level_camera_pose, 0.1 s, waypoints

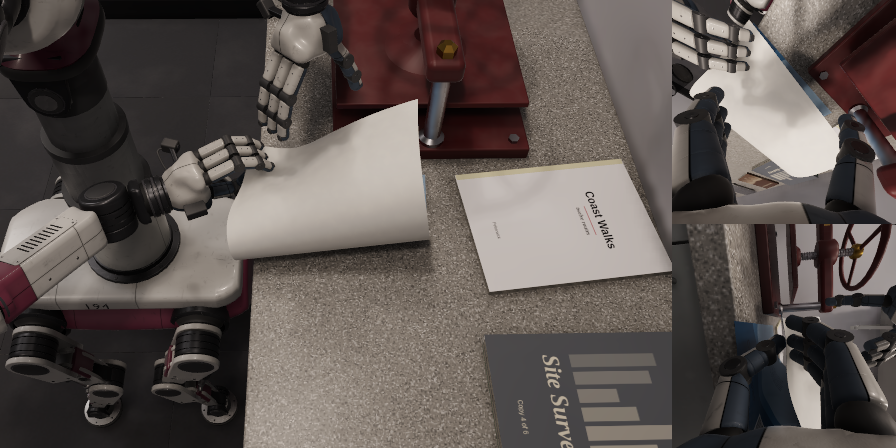R -112 809 679, 91 0 41, 0 -100 0, 0, tips 0 -6 143, 23 11 147, 0 11 145, -23 13 147. L -23 693 697, 7 98 -18, 77 6 63, 126, tips 0 76 145, 23 -74 147, 0 -74 147, -23 -74 146. Camera 856, 1 82 57, 100 -1 0
R472702420591500541500400500000t500500500i500500500m500500500r500500500 L494673424507598482577506563126t500500500i500500500m500500500r500500500

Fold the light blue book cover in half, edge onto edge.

R472702420591500541500400499000t500506497m500489496r500499500 L495672411503595469594508533126r500501501
